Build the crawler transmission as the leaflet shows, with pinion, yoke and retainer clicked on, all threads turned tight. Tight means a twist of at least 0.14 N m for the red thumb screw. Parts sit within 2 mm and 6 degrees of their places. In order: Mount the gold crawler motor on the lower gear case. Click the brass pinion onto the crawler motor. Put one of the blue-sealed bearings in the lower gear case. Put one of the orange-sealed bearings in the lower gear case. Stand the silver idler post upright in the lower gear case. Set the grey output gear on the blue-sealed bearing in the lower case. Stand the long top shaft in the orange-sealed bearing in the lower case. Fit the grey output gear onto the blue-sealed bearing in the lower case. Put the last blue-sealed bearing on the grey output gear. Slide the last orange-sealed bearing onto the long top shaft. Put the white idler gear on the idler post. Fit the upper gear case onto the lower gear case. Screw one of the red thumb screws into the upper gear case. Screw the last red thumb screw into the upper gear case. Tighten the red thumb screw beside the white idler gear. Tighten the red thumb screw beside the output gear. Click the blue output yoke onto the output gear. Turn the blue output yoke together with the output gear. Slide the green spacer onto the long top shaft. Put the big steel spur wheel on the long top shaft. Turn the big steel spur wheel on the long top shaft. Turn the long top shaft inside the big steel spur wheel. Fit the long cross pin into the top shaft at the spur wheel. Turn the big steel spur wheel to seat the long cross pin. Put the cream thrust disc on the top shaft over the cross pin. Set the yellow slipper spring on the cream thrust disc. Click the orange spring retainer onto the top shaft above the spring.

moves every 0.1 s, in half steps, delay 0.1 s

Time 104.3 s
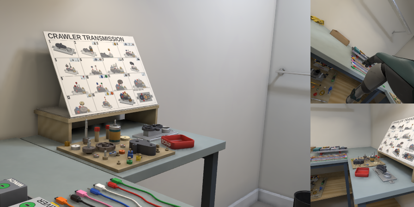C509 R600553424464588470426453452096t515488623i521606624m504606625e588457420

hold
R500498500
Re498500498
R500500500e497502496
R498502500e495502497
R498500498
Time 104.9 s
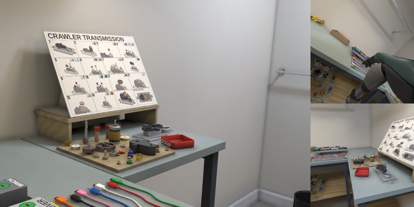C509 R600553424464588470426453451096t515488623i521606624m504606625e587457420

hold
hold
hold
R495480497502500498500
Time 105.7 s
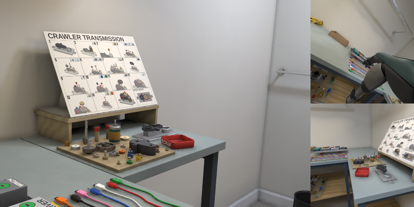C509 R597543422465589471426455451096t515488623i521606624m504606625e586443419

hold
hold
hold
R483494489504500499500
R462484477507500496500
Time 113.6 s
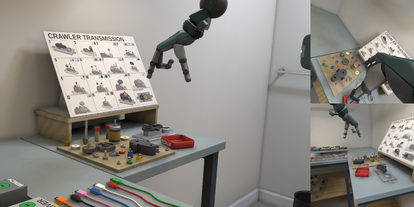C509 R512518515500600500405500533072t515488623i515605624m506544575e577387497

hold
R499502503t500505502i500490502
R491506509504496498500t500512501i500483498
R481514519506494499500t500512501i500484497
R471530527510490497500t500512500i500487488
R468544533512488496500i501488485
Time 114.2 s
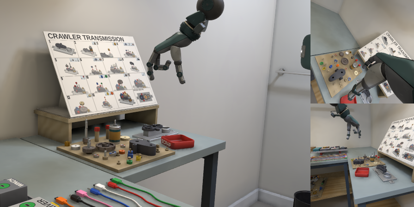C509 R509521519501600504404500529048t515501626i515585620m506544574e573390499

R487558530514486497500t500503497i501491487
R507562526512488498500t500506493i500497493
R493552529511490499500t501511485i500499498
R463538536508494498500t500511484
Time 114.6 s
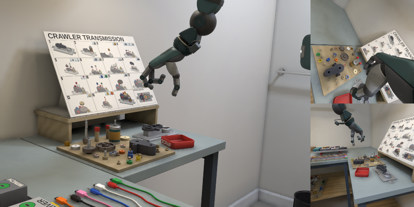C509 R507533525503599513402500520035t516511618i516577607m506544574e564398505

R451524535t500508494i500497500
R459514529502500499500t500508503i502489497m500500498
R474504519t500501498i500500501m500499500
R486502512t500504496i501496499m500500499
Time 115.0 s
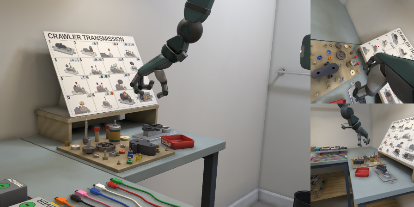C509 R498537531504599515402501519022t516520612i517570606m506544573e560404507

Rt500497494i499506501m500500501
hold
R500500500t500497499
hold
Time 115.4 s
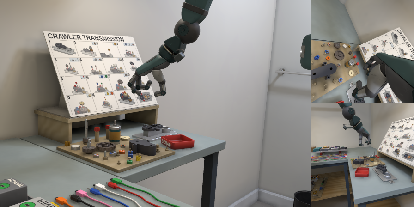C509 R497537532503599515402500519027t516518606i516575607m506544574e559404508

hold
R479500500498502501500t500501500i500499501
R454500500497502504500t500505499i500496499m500500498
R430510501496504505500t500502500i500498500m500499500
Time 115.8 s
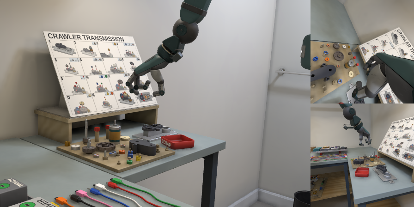C509 R493537532503599514402500520025t516519606i516574607m506544574e558406508

R415522502494504506500i500500501m500500501
R419546501494504506500t500499500i500501501m500500501
R434564499496504505500t500499500
R456566499496504505500
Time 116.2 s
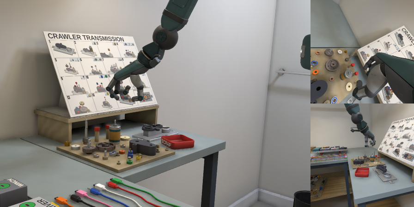C509 R477545532500600510403498523024t516520606i517574608m506543574e549418508

R472554499
R486536499
R493520499
R497510499
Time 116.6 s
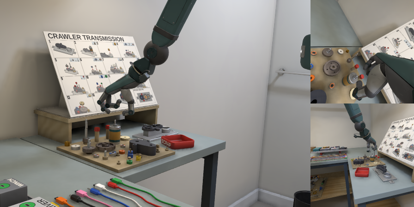C509 R473554532499600509403497524024t516520606i517574608m506543574e545427509

hold
hold
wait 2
R500514500
R499530498
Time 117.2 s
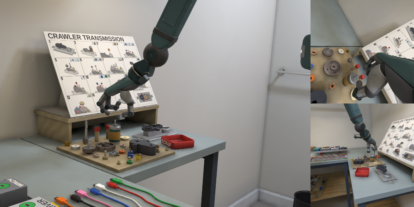C509 R473554532499600509403496524024t516520606i517574608m506543574e545428509

R499542498
R498540501
R500532500
R500522500
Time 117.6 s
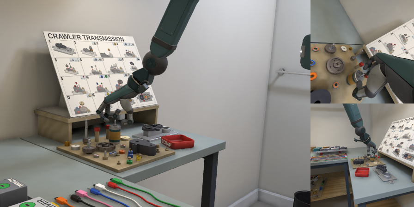C509 R473562532499600509403497524024t516520606i517574608m506543574e543434510

hold
hold
hold
hold
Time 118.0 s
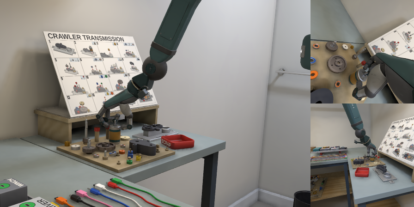C509 R473564532499600509403497524024t516520606i517574608m506544574e542435510

hold
Rt501504500i501495500
hold
Ri501495500
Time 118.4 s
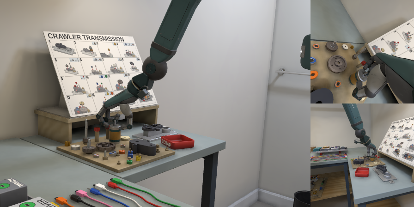C509 R473564532499600509403497524021t516521606i517572608m506544574e542435510

Rt500501500i499500500
Rt500502499i500497498m500500499
Rt500506498i501493497m500500497
Rt501509497i502490496
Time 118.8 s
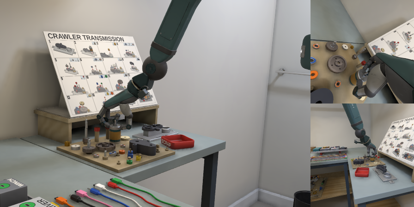C509 R473564532499600509403497524019t517523606i517570607m506544574e542435510

R500490500m500500497
R501478502t501510497i501490497m500500497
R501470502t501509497i501491497m500500497
R500472500t500508498i501492498m500500497
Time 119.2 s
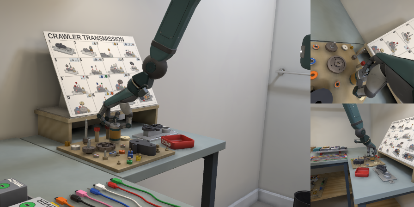C509 R473562532499600509403497524018t517523607i517569607m506544570e543433510

R500482500t500509497i501491497m500500497
Rt500510496i502490496m500500497
Rm500500497
Rm500500497
